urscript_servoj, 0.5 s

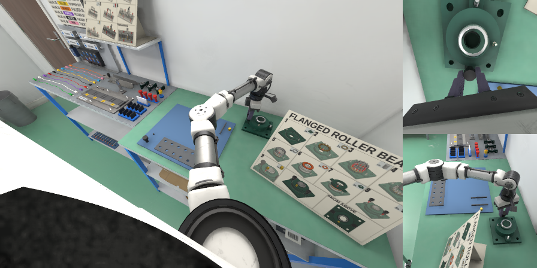R joints -35 85 81 64 -82 -95 44, 886 37 916, 0 -1 -100, -95 -30 0, 26. Torso joints 655. Base. Head 26 50. Camera 239 34 1442, 58 28 -77, 44 -90 0
servoj([-0.6145, 1.4807, 1.4164, 1.1245, -1.4271, -1.6655, 0.7677])
rq_move(195)
set_torso([0.655])
set_base([0.000, 0.000, 0.0000])
set_head([0.4511, 0.8715])

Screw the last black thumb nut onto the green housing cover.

servoj([-0.6143, 1.4834, 1.4150, 1.1248, -1.4287, -1.6679, 0.7814])
rq_move(160)
set_head([0.4486, 0.8706])
